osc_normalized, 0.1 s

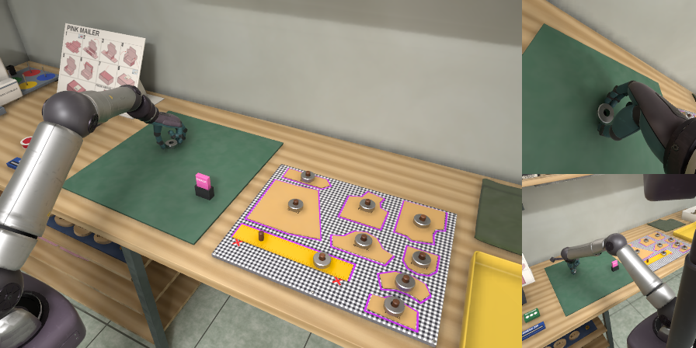R 759 160 25, 0 0 -100, 92 -39 0, 43, tips 15 17 124, 24 76 126, 6 76 125, -10 40 66, -21 39 59. Base. Camera -83 -621 746, 70 36 -61, 45 -89 -1

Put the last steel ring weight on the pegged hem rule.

[0.000, 0.000, 0.000, 0.000, 0.000, 0.000, 0.57, 0.000, 0.000, 0.000, 0.000, 0.000, 0.000, 0.000, -0.006, 0.000, 0.000, 0.000, 0.000, 0.000, 0.000, 0.000, 0.000, 0.000, 0.000]
